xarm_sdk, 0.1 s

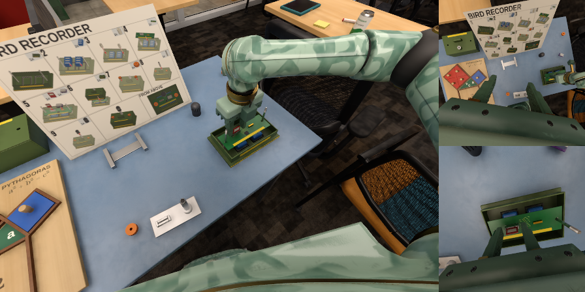R 474 -138 67, 3 0 -100, 37 -93 1, 38. L 428 196 433, 34 -2 -94, -6 -100 0, 64. Base. Camera 173 -16 468, 53 -13 -84, -23 -97 0
right.set_servo_cartesian([474.4, -137.9, 66.7, 179.6, -1.4, 21.8])
right.set_gripper_position(293)
left.set_servo_cartesian([428.3, 196.4, 433.0, -179.8, -20.1, -3.4])
left.set_gripper_position(494)
base.move(0.0, 0.0, 0.0)

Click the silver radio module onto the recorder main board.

right.set_servo_cartesian([473.7, -138.6, 71.7, 179.6, -1.4, 21.9])
left.set_servo_cartesian([428.2, 196.6, 433.0, -179.8, -20.1, -3.4])
base.move(-0.1, 0.1, 0.0)
